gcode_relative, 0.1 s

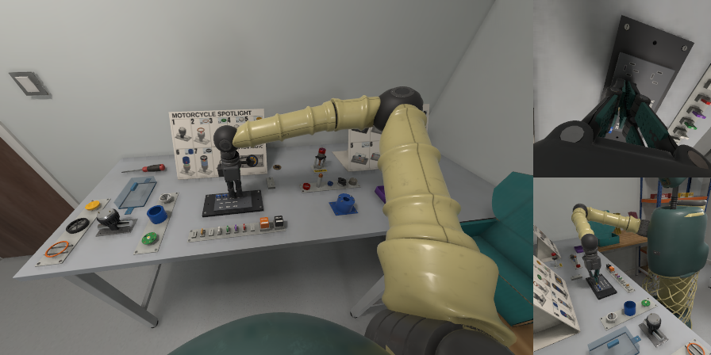R 656 -90 41, -1 0 -100, -98 21 1, 4. Base. Head -20 39. Camera 131 -30 533, 73 -27 -63, -34 -94 0

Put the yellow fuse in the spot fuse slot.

G91 G1 X0.0 Y0.0 Z0.0 A0.0 B0.0 C0.0 S18.9
